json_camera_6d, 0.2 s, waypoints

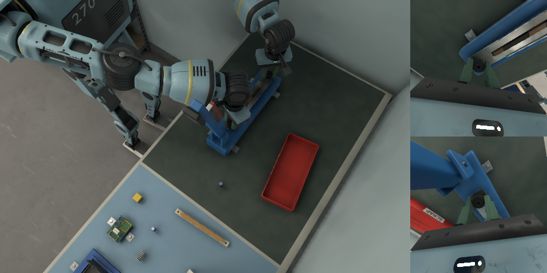R 88 -49 1061, 0 42 91, -54 -76 36, 27. L 229 -225 1131, 4 38 92, -99 12 -1, 25. Base. Camera 1055, -4 -38 -92
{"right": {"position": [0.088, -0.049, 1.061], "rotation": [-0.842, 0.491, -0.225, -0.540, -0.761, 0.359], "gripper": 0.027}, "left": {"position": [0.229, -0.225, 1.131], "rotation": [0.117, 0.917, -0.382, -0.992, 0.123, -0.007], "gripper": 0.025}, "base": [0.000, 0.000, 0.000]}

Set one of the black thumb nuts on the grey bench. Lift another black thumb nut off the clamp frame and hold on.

{"right": {"position": [0.087, -0.049, 1.059], "rotation": [-0.496, 0.787, -0.367, -0.868, -0.448, 0.214], "gripper": 0.000}, "left": {"position": [0.230, -0.225, 1.128], "rotation": [0.562, 0.754, -0.342, -0.826, 0.534, -0.180], "gripper": 0.000}, "base": [0.000, 0.000, 0.000]}
